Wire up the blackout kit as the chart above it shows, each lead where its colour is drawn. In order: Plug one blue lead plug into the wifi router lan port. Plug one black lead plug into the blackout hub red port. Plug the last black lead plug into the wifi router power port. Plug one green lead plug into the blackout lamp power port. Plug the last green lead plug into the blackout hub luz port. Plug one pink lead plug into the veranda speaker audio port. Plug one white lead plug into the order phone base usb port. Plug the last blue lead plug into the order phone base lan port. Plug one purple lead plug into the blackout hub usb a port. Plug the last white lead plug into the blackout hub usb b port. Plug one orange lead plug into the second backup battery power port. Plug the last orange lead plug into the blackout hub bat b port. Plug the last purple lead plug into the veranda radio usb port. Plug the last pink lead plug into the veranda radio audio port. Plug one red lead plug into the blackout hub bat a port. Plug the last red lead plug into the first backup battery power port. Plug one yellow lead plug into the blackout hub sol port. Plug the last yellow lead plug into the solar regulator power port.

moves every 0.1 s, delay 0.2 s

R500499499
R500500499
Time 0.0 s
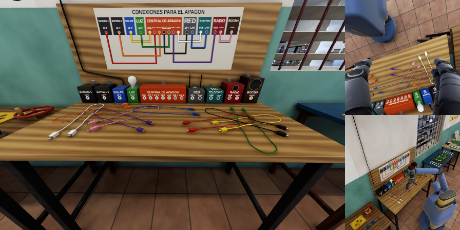C527 R422480315499600500409499541153t500408677i515590678m485590678e523433253 E524526

Re498496499
Re496494500
R499498499
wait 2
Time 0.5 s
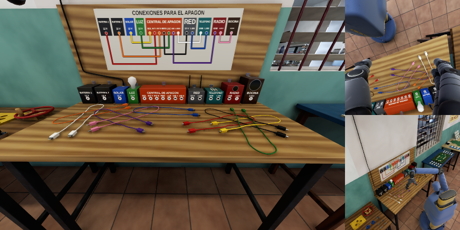C527 R422482315499600500409499541153t500408677i515590678m485590678e522433252 E524526

hold
hold
R500498498e499497499
R500495499e499494499
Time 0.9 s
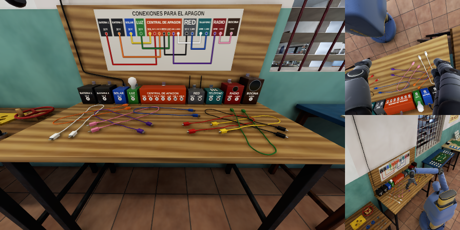C527 R422482316499600500409499541153t500408677i515590678m485590678e522433253 E524526

R500492499e499492500
R500489499e500490501
R500485499e500486500
R500482498e500483500
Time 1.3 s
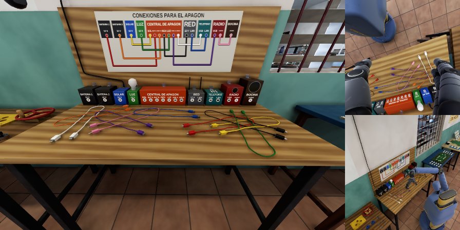C527 R422482316499600500409499541153t500408677i515590678m485590678e522434252 E524526

R499479498e500481501
R499477499e501480503
R500474499e502480505
R500474499e502479504
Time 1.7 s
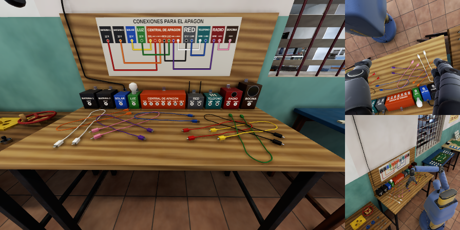C527 R422482315499600500409499541153t500408677i515590678m485590678e522433253 E524526

R500476499e501479501
R500478499e500479500
R500478499e500479501
R500478499e500479501
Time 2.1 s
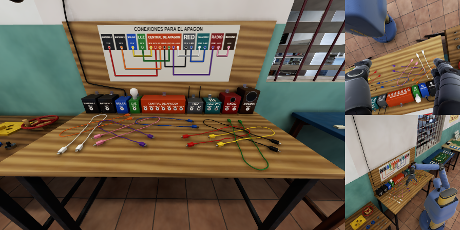C527 R422481315499600500409499541153t500408677i515590678m485590678e523433254 E524526

R500478499e500479501
R500479498e499479499
R499478498e500479500
R499479498e500479500
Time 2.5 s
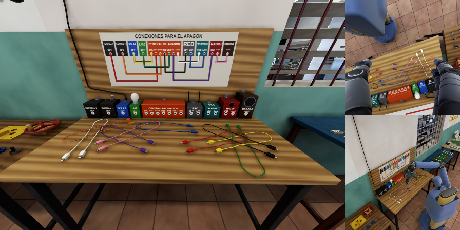C527 R422481315499600500409499541153t500408677i515590678m485590678e523435254 E524526

R500478499e500479501
R500479499e500479500
R500477499e501480501
R500479499e500480500
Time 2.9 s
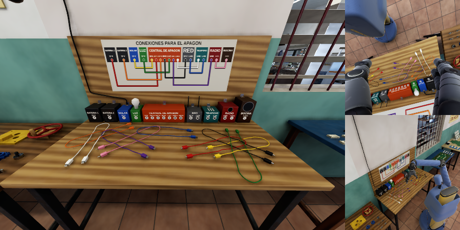C527 R422481315499600500409499541153t500408677i515590678m485590678e523435254 E524526

R500478499e500480501
R499479498e500480501
R499479498e500480501
R500479499e500480500
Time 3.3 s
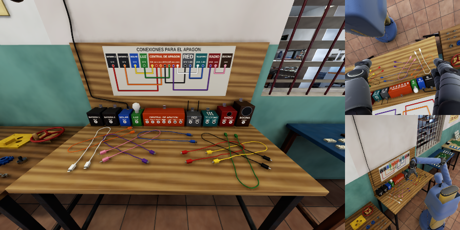C527 R422481315499600500409499541153t500408677i515590678m485590678e523435254 E524526

R500479499e500480501
R500479499e500480501
R500479499e499479500
R500478498e500479500
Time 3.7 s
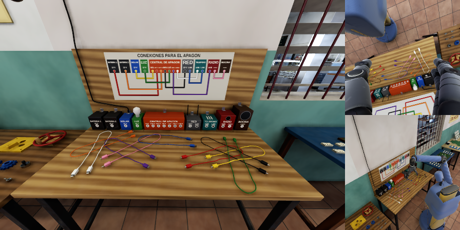C527 R422481315499600500409499541153t500408677i515590678m485590678e523434254 E524526

R499478498e500479500
R499480498e499480500
R500479499e500480501
R500478499e501480502
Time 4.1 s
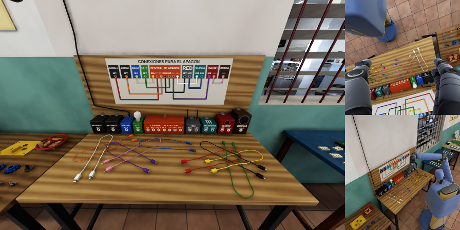C527 R422481315499600500409499541153t500408677i515590678m485590678e523434254 E524526

R500478499e500479501
R500478498e500479500
R500478498e500479500
R500479498e500479500
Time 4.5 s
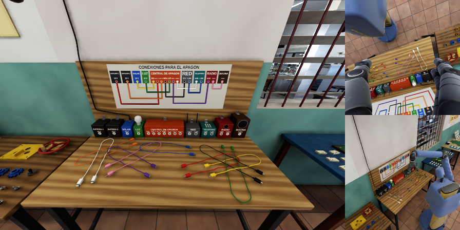C527 R422481315499600500409499541153t500408677i515590678m485590678e523435254 E524526

R499479499e499479500
R499478499e500479500
R500478499e500480501
R500478498e500480501
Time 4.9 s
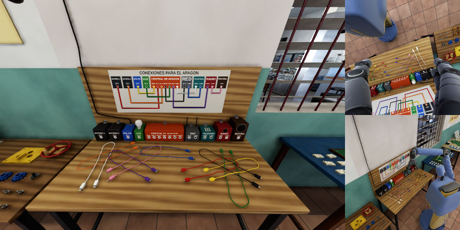C527 R422481315499600500409499541153t500408677i515590678m485590678e523433253 E524526

R500478498e500479501
R500479498e499479500
R500481499e499479499
R499483499e497479497
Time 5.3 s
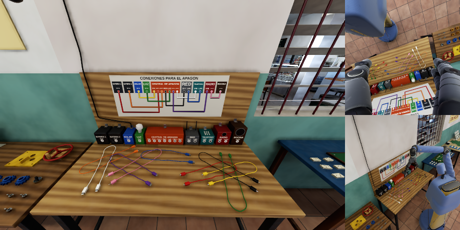C527 R422481315499600500409499541153t500408677i515590678m485590678e523435253 E524526

R499486498e497482497
R499489498e499488499
R500493498e500495501
Re501498501
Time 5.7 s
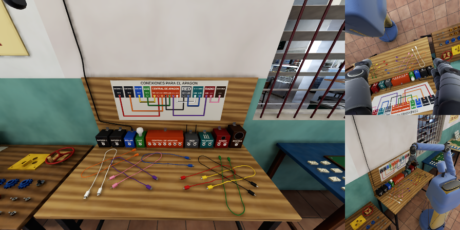C527 R422483315499600500409499541153t500408677i515590678m485590678e522434252 E524526

R500498499
hold
hold
B500502502
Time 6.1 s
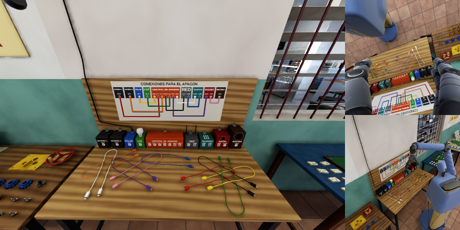C527 R422483315499600500409499541153t500408677i515590678m485590678e522433252 E524526

B501509507
B503519515
B505529525
B506538533
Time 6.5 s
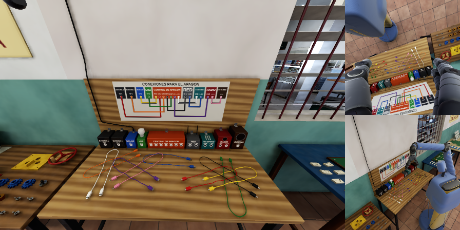C527 R422482315499600500409499541153t500408677i515590678m485590678e520433253 E524526

B506547540
B507554545
B508560550
B508563553
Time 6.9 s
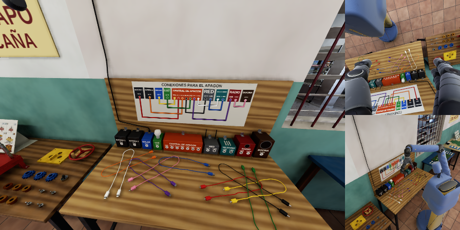C527 R421483315499600500409499541153t500408677i515590678m485590678e524433250 E524526

B507565554
B508565554
B508563552
B507558549
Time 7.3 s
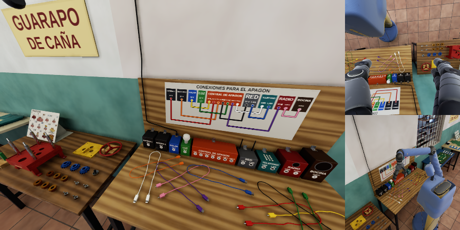C527 R422483315499600500409499541153t500408677i515590678m485590678e522433252 E524526

B507552544
B506545538
B505537531
B504527522
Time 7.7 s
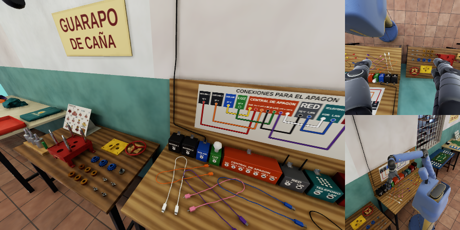C527 R422483315499600500409500541153t500408677i515590678m485590678e525433250 E524526

B502516513
hold
hold
hold
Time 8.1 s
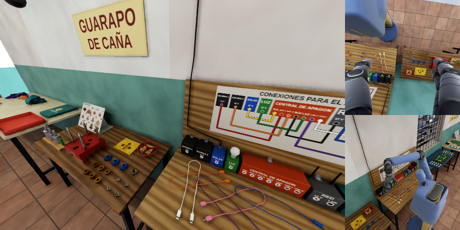C527 R422483315500600500409500541153t500408677i515590678m485590678e524433251 E524526

hold
hold
hold
hold
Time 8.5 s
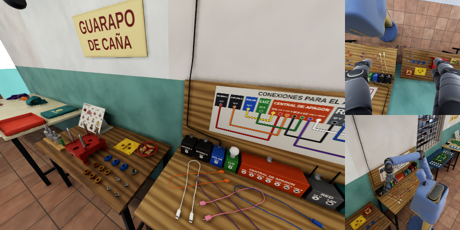C527 R422483315499600500409500541153t500408677i515590678m485590678e522433252 E524526

hold
hold
E488507
E462524
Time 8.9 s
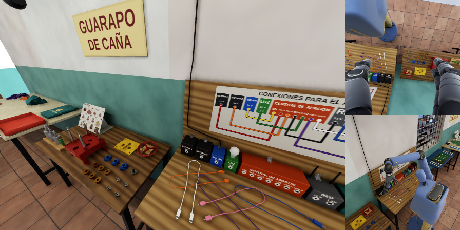C527 R422483315499600500409499541153t500408677i515590678m485590678e522433252 E524527

E428545
E397564
E378576
E377577
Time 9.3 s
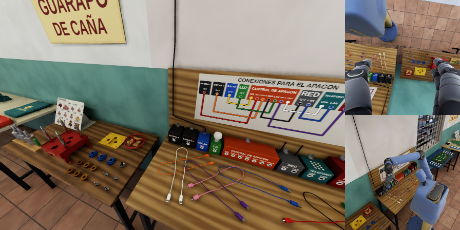C536 R403480295499600499402499518153t500408677i515590678m485590678e516430258 E510535

E394566
E427546
hold
hold
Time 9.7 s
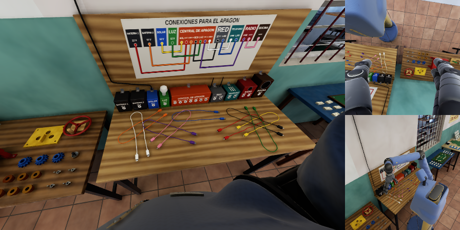C552 R384474247500600499404499471153t500408677i515590678m485590678e501425265 E483552

hold
hold
hold
hold
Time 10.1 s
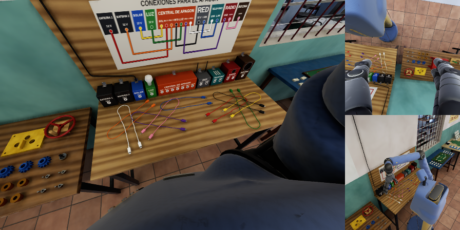C555 R383473241500600499406499466153t500408677i515590678m485590678e499424266 E480554

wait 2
R501500499500501500500
R501500499499502500500
R501500499498504500500
R502500500498506500500
R502500500497507500500
R502500500496508499500
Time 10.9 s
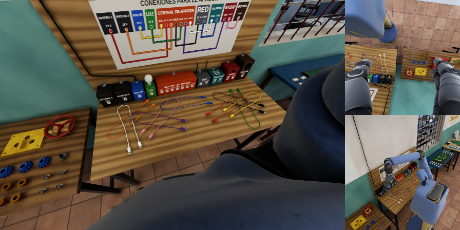C555 R383473241500600497405499470153t500408677i515590678m485590678e500424267 E480554

R502500500496510499500
R501500501495512499500
R502500500495513499500
R503501501494515499500
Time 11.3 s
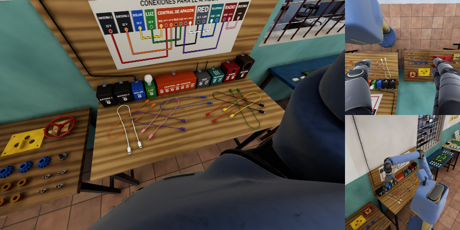C555 R384474242500600491401499486153t500408677i515590678m485590678e501423271 E480554

R502501502493516499500e505500516
R502501503493517498500
R501502504493519497500
R501502504492521496500
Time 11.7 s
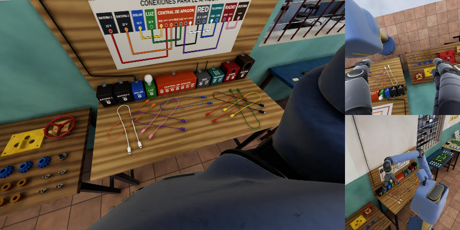C555 R384475243500598482400501506153t500408677i515590678m485590678e503423277 E480554

R501501504491522496500
R501502505491523495500
R500502506491524495500
R500503507491525494500
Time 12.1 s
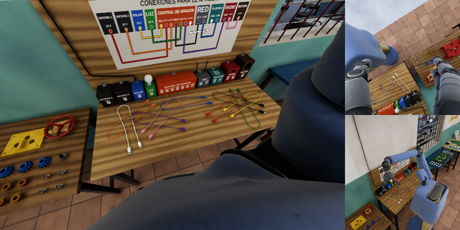C555 R384476245498596471408510537153t500408677i515590678m485590678e507424287 E480554

R500502508490526493500
R499504509490527492500e508506527
R498505512489528491500e509506526
R498506512489529490500
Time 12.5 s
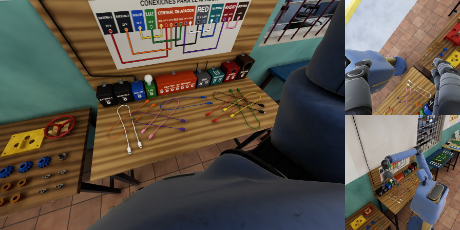C555 R384477248495591458429526566153t500408677i515590678m485590678e512426298 E480554

R498506513489529489500
R498507515489529488500
R498509517488530487500
R498511518488531486500
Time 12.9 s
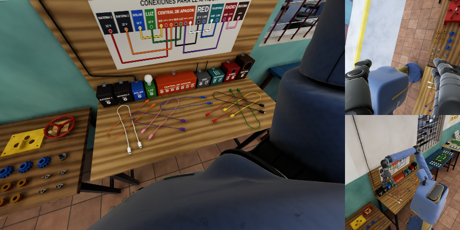C555 R383480254489584447468547582153t500408677i515590678m485590678e516429310 E480554

R498512520488532485500
R498514520488532484500e515512528
R498516522488531484500e515513528
R498518523487531483500e516514530
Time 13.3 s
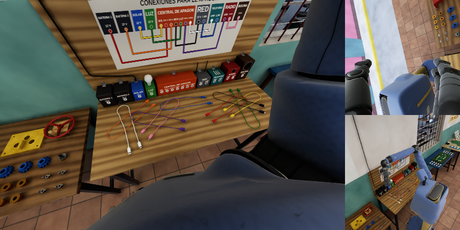C555 R382485263480577439519564574153t500408677i515590678m485590678e523434323 E480554

R499519525487532482500e516516531
R500522527487532481500
R502525527487532481500
R503527527487532481500
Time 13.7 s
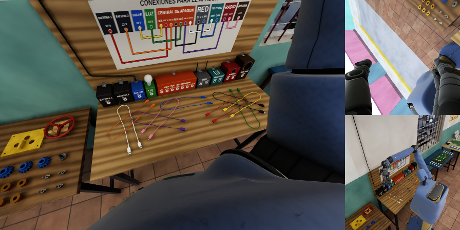C555 R381494275469570436570563535153t500408677i515590678m485590678e529441336 E480554

R504528527487531480500
R505531528487531480500
R507533529487532480500
R510535529487531480500e520523527
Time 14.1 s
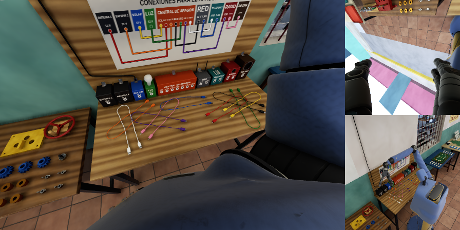C555 R382505286461567437589544491153t500408677i515590678m485590678e537450348 E480554

R512536529487530480500e519525527
R513538530487531480500e519525525
R515539528488531480500e519524522
R517541527488530480500e519524521
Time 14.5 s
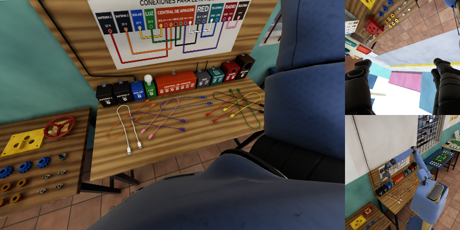C555 R388523302452567444579506439153t500408677i515590678m485590678e545460360 E480554

R519541526489529481500e519525520
R521542526489529482500e520525519
R523541525490529483500e520525518
R525541524490529483500e519525517
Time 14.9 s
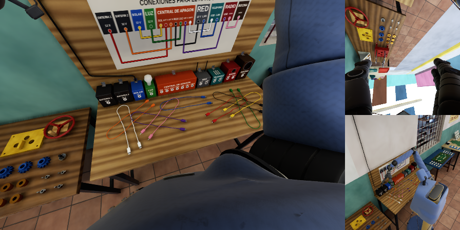C555 R395539313449571452547477415153t500408677i515590678m485590678e554471369 E480554

R527542522491528483500e519524515
R528541521491528484500e518525514
R529539520492527485500e519525513
R530539519493526486500e518525512
